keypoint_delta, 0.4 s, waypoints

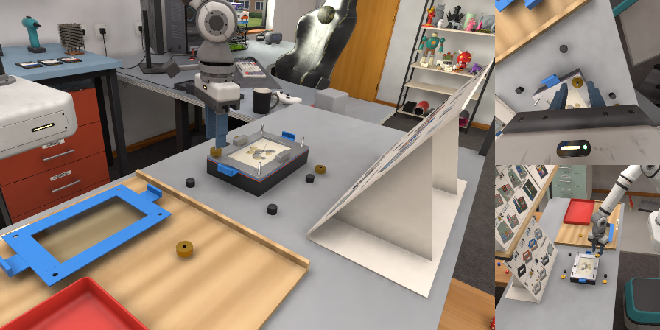R -50 283 641, 0 100 0, -50 0 87, 38. Base. Camera 369, 3 47 88, 100 -6 0

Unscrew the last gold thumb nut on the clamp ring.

R500528500501501500500501499 B500500500
